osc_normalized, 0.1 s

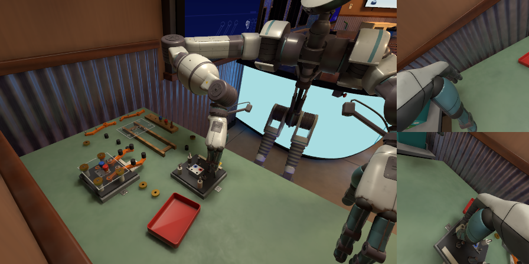R 673 -143 102, 2 2 -100, 97 26 3, 3, tips 23 42 153, 24 74 155, 9 55 79. L 811 219 241, 1 0 -100, -100 0 -1, 119, tips 21 14 152, 30 -130 154, 6 -130 154. Base. Camera 1167 80 600, -70 -43 -56, -55 84 4

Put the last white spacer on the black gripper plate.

[0.000, -0.001, -0.016, 0.000, 0.000, 0.000, 1.00, 0.000, 0.000, 0.000, 0.000, 0.000, 0.000, 0.000, 0.000, 0.000, 0.000, 0.000, 0.000, 0.000, 0.000, 0.000, -1.00, 0.000, 0.000, 0.000, 0.000, 0.000, 0.000, 0.000, 0.000, 0.000, 0.000, 0.000, 0.000]
